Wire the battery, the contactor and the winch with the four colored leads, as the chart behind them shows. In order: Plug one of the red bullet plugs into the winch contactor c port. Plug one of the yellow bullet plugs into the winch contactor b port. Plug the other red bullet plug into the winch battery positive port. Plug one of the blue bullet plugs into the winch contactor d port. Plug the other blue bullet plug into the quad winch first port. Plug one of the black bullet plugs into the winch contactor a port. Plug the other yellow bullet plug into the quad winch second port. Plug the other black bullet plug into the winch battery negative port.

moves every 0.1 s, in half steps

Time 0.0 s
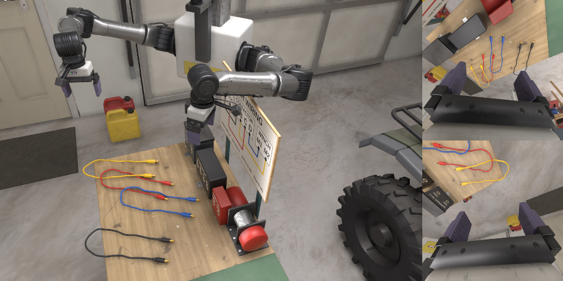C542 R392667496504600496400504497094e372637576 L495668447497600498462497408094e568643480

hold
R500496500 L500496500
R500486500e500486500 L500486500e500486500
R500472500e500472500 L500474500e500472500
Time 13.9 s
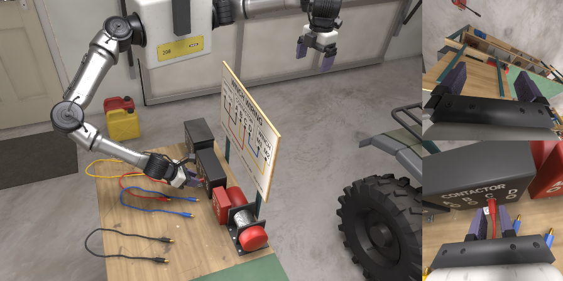C542 R489741463572565525533500406026e385672467 L583632491499600496555497417094e597607570

R470460499
R444460508500504500500
R424474522501508502500
R412488533501516502500
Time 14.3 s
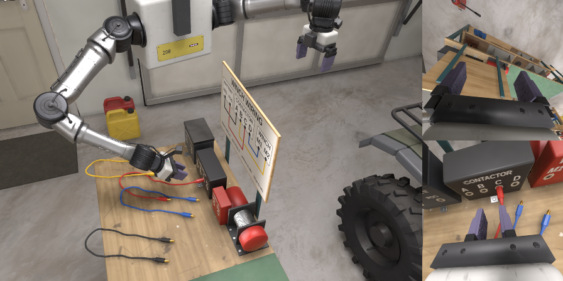C542 R476734466572566521528500404026e374665469 L583632491499600496555497417094e597607570

R411496537501522502500e422456532
R409500535500526503500
R411500534500526503500
R415502536500524500500
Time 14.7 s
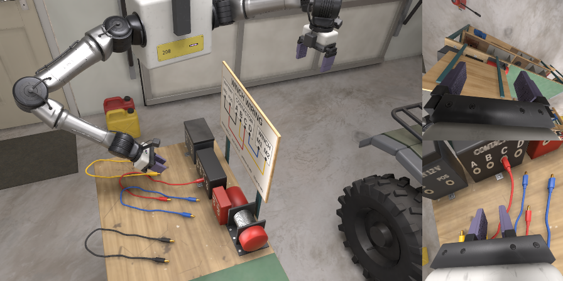C542 R456733473574567507509500400026e357656477 L583632491499600496555497417094e597607570

R419506535501522502500
R432512529501516502500
R452514520498510501500
R475510511
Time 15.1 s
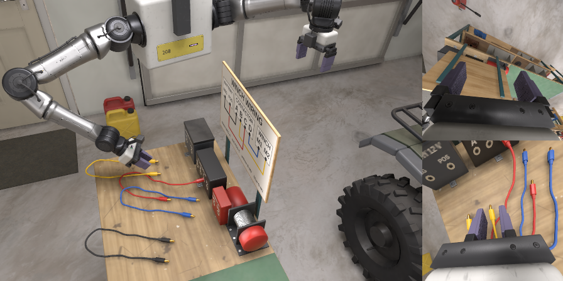C542 R443736479574567499498500400026e346653487 L583632491499600496555497417094e597607570

hold
hold
hold
R500522506500496500500
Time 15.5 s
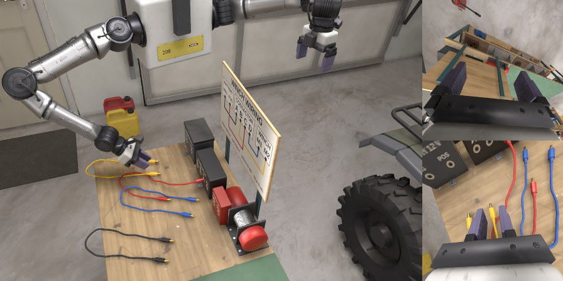C542 R442736479574567499499500400026e345653488 L583632491499600496555497417094e597607570

R501544510500492500500
R503554510502492499500
R501556507502494499500
R498548504
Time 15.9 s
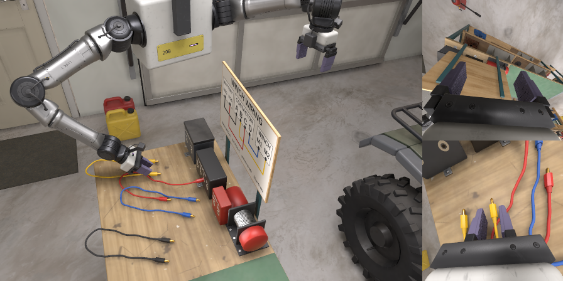C542 R443747481575567503504500400026e351657483 L583632491499600496555497417094e597607570

R498536504
R498520501
hold
hold
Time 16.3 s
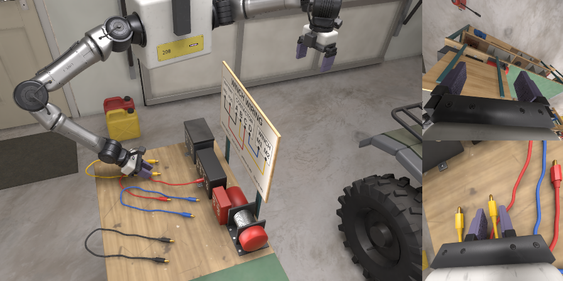C542 R442752481574567503504501400026e353660482 L583632491499600496555497417094e597607570

hold
R501500502500500500474
R500500500
hold
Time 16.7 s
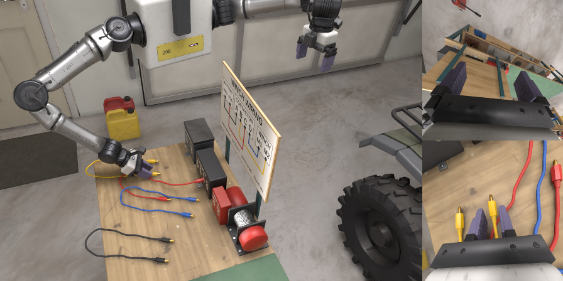C542 R442752481574567503504500400026e353660482 L583632491499600496555497417094e597607570

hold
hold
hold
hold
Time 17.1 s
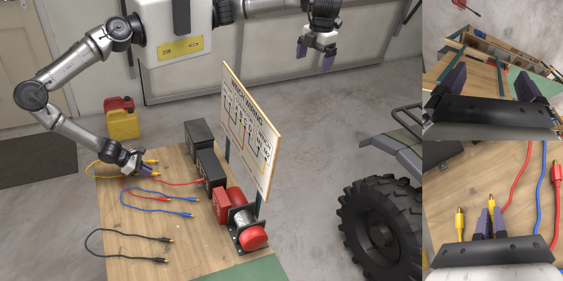C542 R442752481574567503504501400009e353660482 L583632491499600496555497417094e597607570

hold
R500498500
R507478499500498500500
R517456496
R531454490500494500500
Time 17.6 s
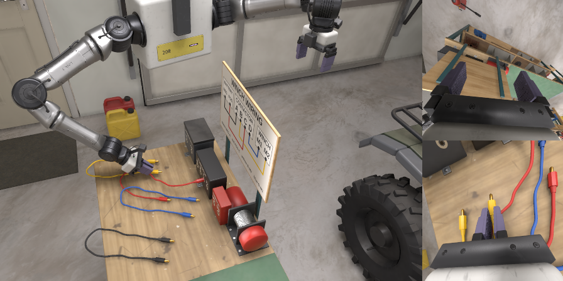C542 R444747481574567504505500400010e352658482 L583632491499600496555497417094e597607570

R545468488502490499500
R555476484500488497500
R559482483500484497500e577466437
R577490479500478497500e621454417
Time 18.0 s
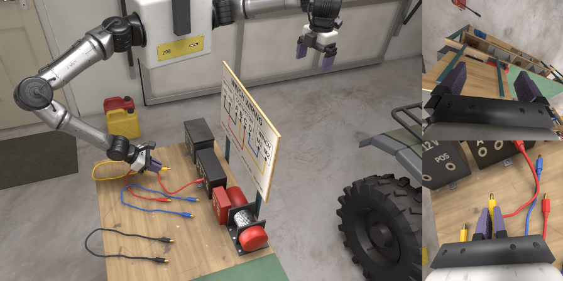C542 R453742479575566509512501401008e364651471 L583632491499600496555497417094e597607570

R593496470500474497500e654452416
R598500467500474497500e651466437
R587504476500480497500e618484462
R569504486500490500500e577502482
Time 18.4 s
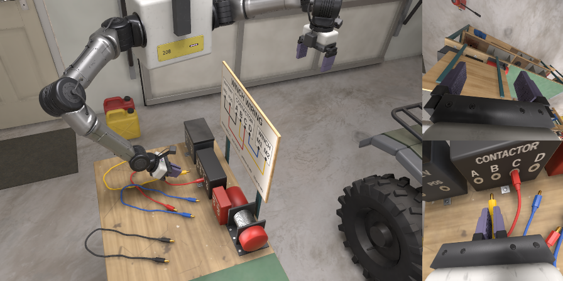C542 R474741472573564525531501405008e395644457 L583632491499600496555497417094e597607570

R549502490e546508492
R525502495
hold
hold
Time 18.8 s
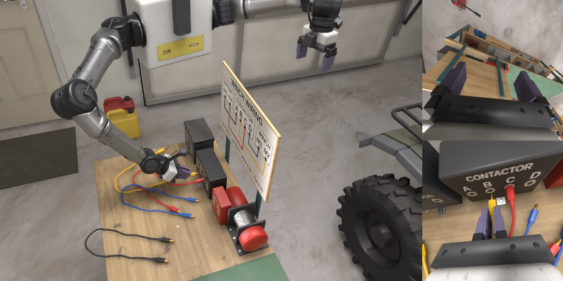C542 R481742471572565525532501405008e401645456 L583632491499600496555497417094e597607570

hold
R508498501499496498500
R514498504499492496500
R522498507
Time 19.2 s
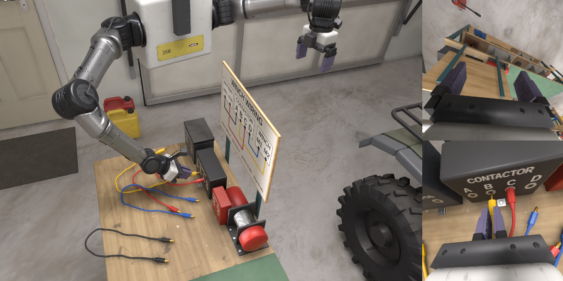C542 R482741471572564526534500406008e403644455 L583632491499600496555497417094e597607570

R525498510
R526496509
R529494509502500496500
R526494509
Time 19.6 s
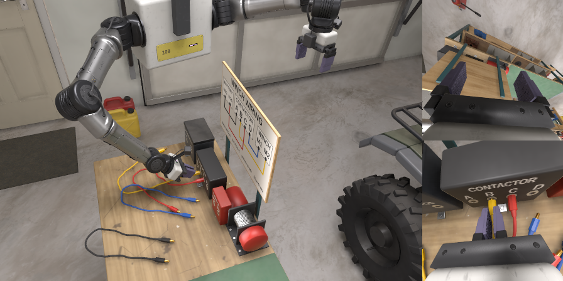C542 R485741472572564527535500406008e405645455 L582632491499600496555497416094e597607570

R529494509
R528498511
R519502507
R507502502502498496500
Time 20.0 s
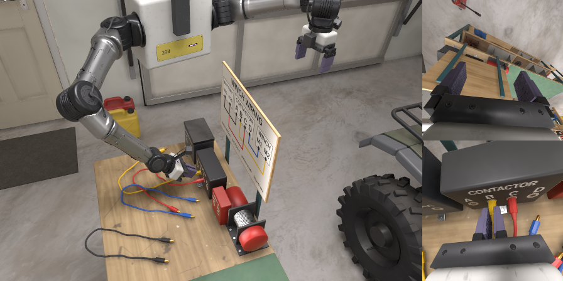C542 R486741473572564527535500406008e406646455 L582632491499600496555497416094e597607570

R494500500500498497500
R493500498
R493502498
R493502498500500503500
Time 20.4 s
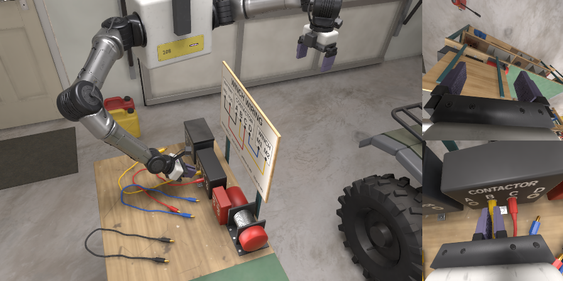C542 R486741473573562528536500407008e405646455 L583632491499600496555497417094e597607571

hold
hold
R493500498498500501518
hold
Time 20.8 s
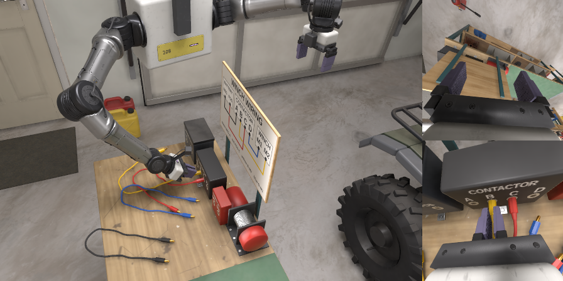C542 R486741473573563528536500407008e405646455 L583632491499600496555497417094e597607570

hold
hold
hold
hold
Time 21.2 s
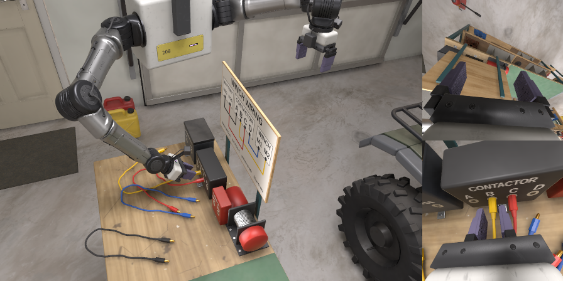C542 R485741472573563527536499407026e405645455 L583632491499600496555497416094e597607570

R499496498
R487476490
R473458478500504500500e467460502
R466460460501516502500e441474508
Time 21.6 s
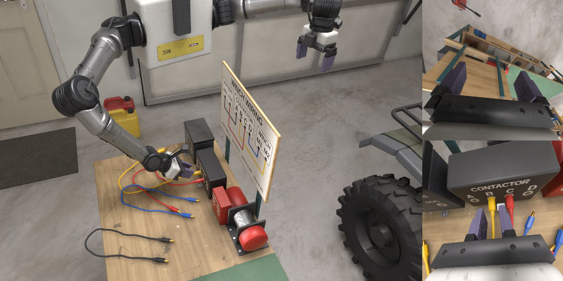C542 R483736470573563526535499406026e402640455 L583632491499600496555497417094e597607570

R466478448501528502500e428498514
R471490448500534500500
R477498451500536500500
R478500456501536502500
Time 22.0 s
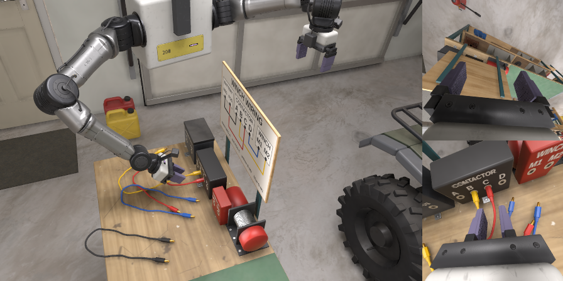C542 R476733459577564509512500401026e386644459 L583632491499600496555497417094e597607570

R479500457501538502500
R479500457500538500500
R475500455498536501500
R474500454500536503500
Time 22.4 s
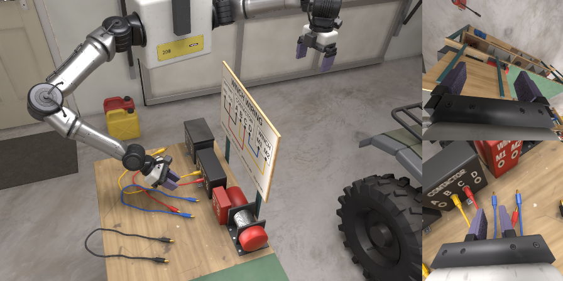C542 R472734451576565491487501401026e370658469 L583632491499600496555497417094e597607570

R474504451500538500500
R474512451500534500500e481542527
R474516454498528501500e490526516
R487508469498518501500
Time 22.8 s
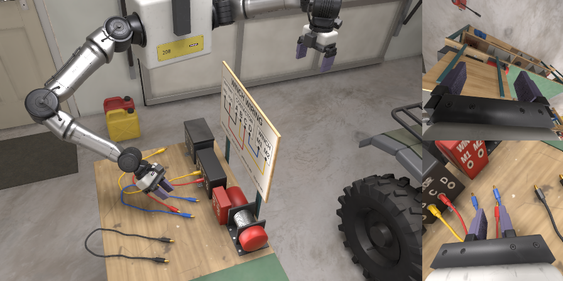C542 R466736439569566470460500408026e365666475 L583632491499600496555497417094e597607570

R497504490
hold
hold
R505520503500506500496
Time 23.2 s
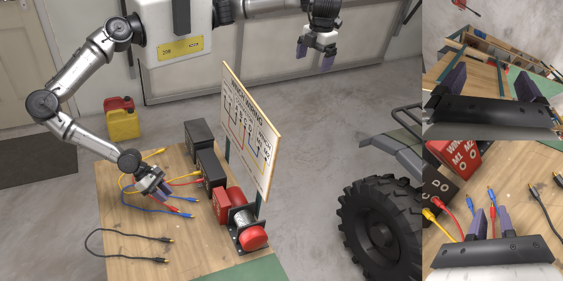C542 R465736438568566468457500410026e365667475 L583632491499600496555497417094e597607570

R511542509500510500500e507560523
R510556515500512500500e509576535
R505558509500510500500e510572536
R503548503499506498500e510556531
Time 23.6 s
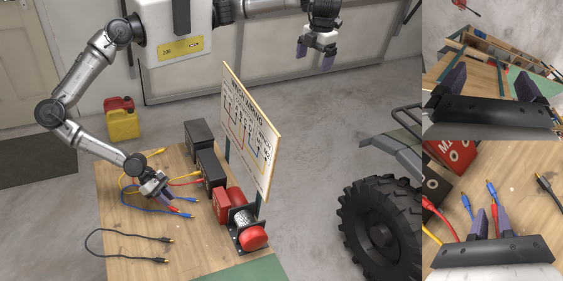C542 R467747440565566463450500413022e367681481 L583632491499600496555497417094e597607570

R500536500e508538522
R500520500e505520512
Re501508504
hold
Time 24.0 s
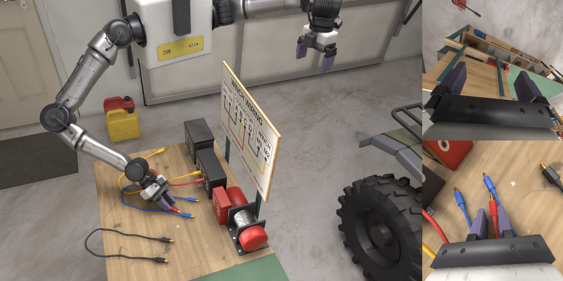C542 R467752440565565462450500414022e368686484 L583632491499600496555497417094e597607570

hold
R500500500500500500478
hold
hold
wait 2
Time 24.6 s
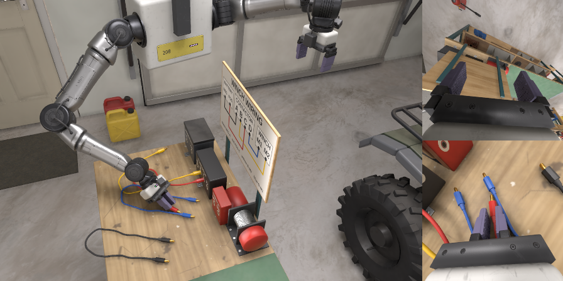C542 R467752440565565462450500414010e368686484 L583632491499600496555497417094e597607570

hold
hold
hold
R501496502
R500472503e490494503
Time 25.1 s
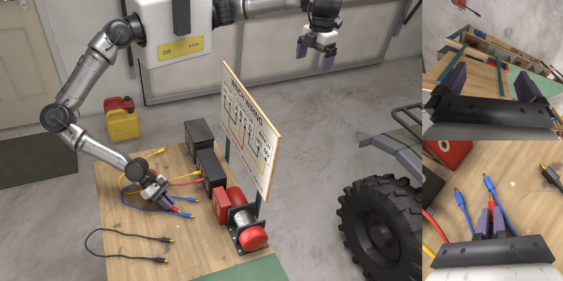C542 R467752440565565462450500414008e368686484 L583632491499600496555497417094e597607570

R500442506500498500500e482480500
R499422517501488502500
R500414531500478500500
R501436554500470500500
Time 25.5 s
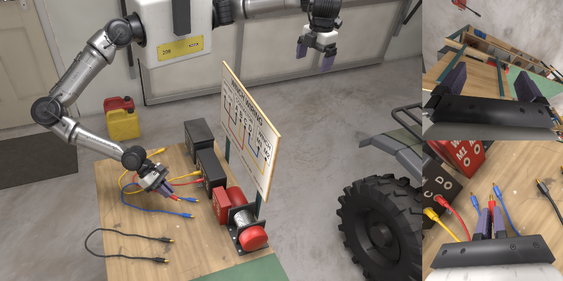C542 R467736444568566467457500410008e363678482 L583632491499600496555497417094e597607570

R503468574500466500500
R504488581500464500500
R499498579500464500500
R498500575502464499500
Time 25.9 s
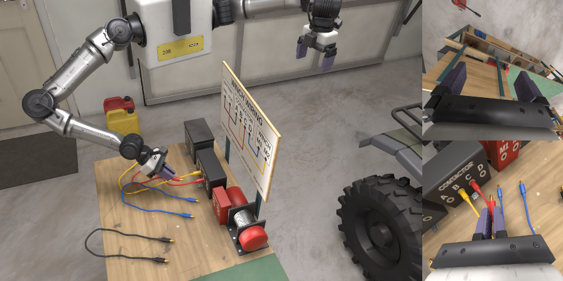C542 R468732461574566486482499402008e359670481 L583632491499600496555497417094e597607570

R498500575502464499500
R501500575500464500500e504474483
R500500577500464500500
R499500582500464500500
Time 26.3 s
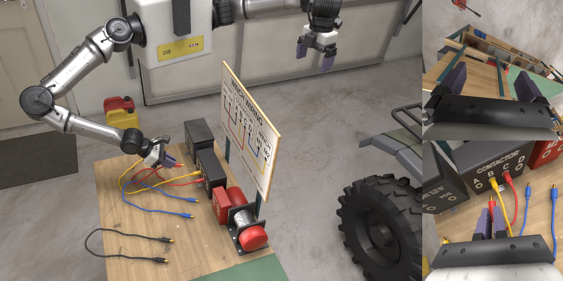C542 R467732477576565506509499400008e359665478 L583632491499600496555497417094e597607570

R499504588501464502500
R506520590501468502500
R512534582500476500500
R515542561500486500500
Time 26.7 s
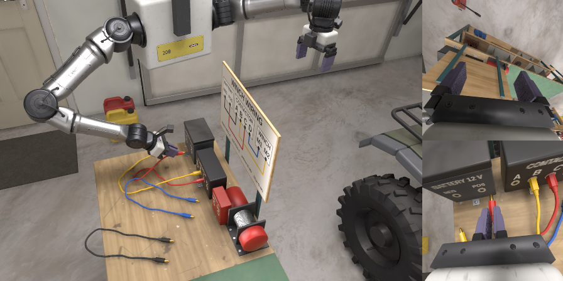C542 R468735493572566522530500404008e363668477 L583632491499600496555497417094e597607570

R514540535
R509524513
R503508503
hold
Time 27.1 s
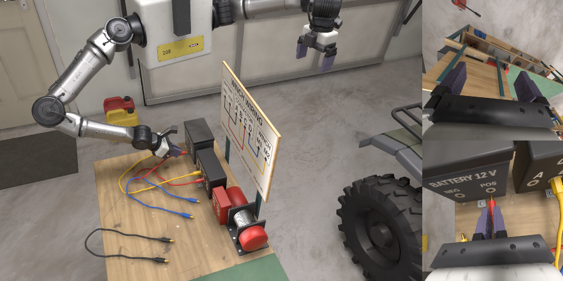C542 R470741500571566525533500406008e365674478 L583632491499600496555497417094e597607570

hold
R510500502502502499500
R520500504
R525500508
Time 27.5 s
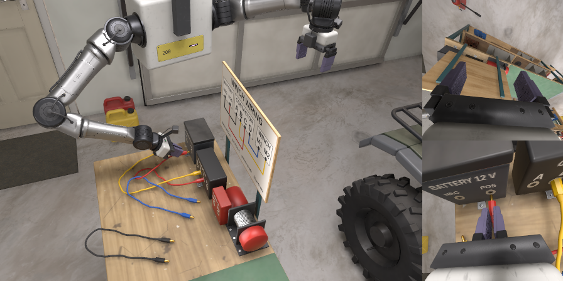C542 R472741501572565525533500405008e366676478 L583632491499600496555497417094e597607570

R526498509
R525498508e519514497
R528496511502500496500e520512496
R526494509
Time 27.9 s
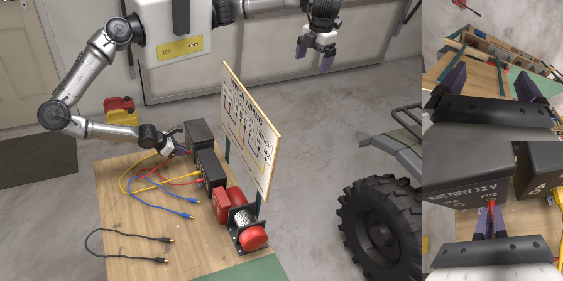C542 R476741502571566524532500405008e369678478 L582632491499600496555497416094e597607570

R528494511
R528498511502500493500
R521502509
R505502503502500496500
